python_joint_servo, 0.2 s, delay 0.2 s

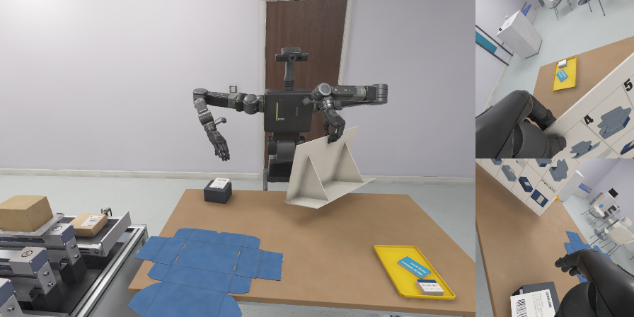R joints 56 104 -67 123 111 -38 -31, 333 -369 217, 7 6 -100, 76 64 9, 96, tips 15 -12 123, 21 106 124, 4 106 125, -13 107 122, -28 104 102. L joints 109 36 -91 109 73 -102 100, 469 151 350, -3 -2 -100, -85 -52 4, 0, tips 16 -38 124, 22 -50 126, 5 -50 123, -12 -47 122, -27 -48 109. Torso joints 351. Base. Camera 1627 -146 727, -92 -10 -37, -9 100 -3
right.servo_j([0.977, 1.808, -1.174, 2.154, 1.935, -0.661, -0.536])
right.gripper.move(0.096)
right.move_thumb(0.015, -0.012, 0.123)
right.move_index(0.021, 0.106, 0.124)
right.move_middle(0.004, 0.106, 0.125)
right.move_ring(-0.013, 0.107, 0.122)
right.move_little(-0.028, 0.104, 0.102)
left.servo_j([1.898, 0.628, -1.583, 1.904, 1.274, -1.785, 1.746])
left.gripper.move(0.000)
left.move_thumb(0.016, -0.038, 0.124)
left.move_index(0.022, -0.050, 0.126)
left.move_middle(0.005, -0.050, 0.123)
left.move_ring(-0.012, -0.047, 0.122)
left.move_little(-0.027, -0.048, 0.109)
torso.move(0.351)
base.move(0.000, 0.000, 0.000)

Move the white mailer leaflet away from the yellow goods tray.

right.servo_j([0.977, 1.808, -1.175, 2.153, 1.937, -0.660, -0.539])
left.servo_j([1.912, 0.789, -1.619, 1.866, 1.245, -1.840, 1.765])
left.move_thumb(0.015, -0.067, 0.110)
left.move_index(0.019, -0.033, 0.118)
left.move_middle(0.005, -0.046, 0.121)
left.move_ring(-0.011, -0.042, 0.119)
